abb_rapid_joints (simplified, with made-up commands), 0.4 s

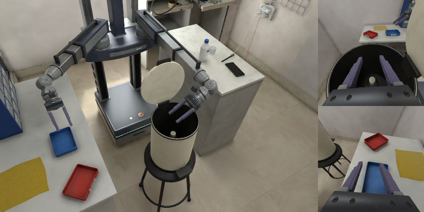R joints 46 57 100 45 -60 116, 622 -558 128, 79 7 -62, 8 -100 0, 52. L joints -1 190 195 65 -86 94, 848 -59 175, 5 -90 -42, -100 -7 3, 52. Torso joints 586. Camera 1423 -504 1028, -58 35 -73, 48 88 4
T_ROB_R: MoveAbsJ [46.3,57.1,100.1,44.9,-60.3,116.5], v10, fine, tool0;
T_ROB_R: g_MoveTo 52.0;
T_ROB_L: MoveAbsJ [-0.9,189.5,194.9,65.0,-86.0,93.7], v10, fine, tool0;
T_ROB_L: g_MoveTo 52.0;
Set_torso [586.1];

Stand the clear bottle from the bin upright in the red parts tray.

T_ROB_L: MoveAbsJ [-1.5,192.2,197.6,62.9,-86.0,92.3], v30, fine, tool0;
